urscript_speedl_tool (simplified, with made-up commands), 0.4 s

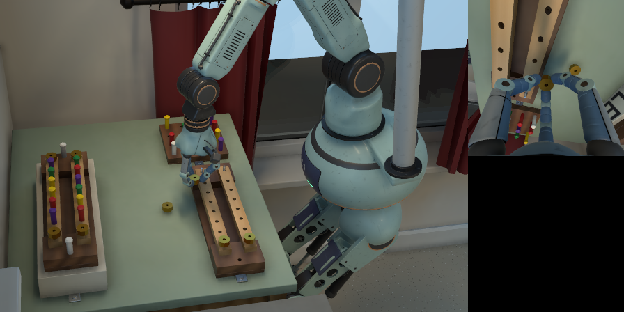R -37 1074 1382, -1 100 0, -100 -1 -2, 20, tips 0 -18 146, 16 9 146, -16 9 145. Base. Camera 1155, 3 59 81, 100 -5 0

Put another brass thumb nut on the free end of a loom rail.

speedl(in_tool([-0.117, -0.034, -0.029, 0.00, 0.01, -0.47]), a=5)
rq_move(246)
set_thumb([0.000, 0.000, 0.000])
set_index([0.000, 0.000, 0.000])
set_middle([0.000, 0.000, 0.000])
set_base([0.000, 0.000, 0.000])
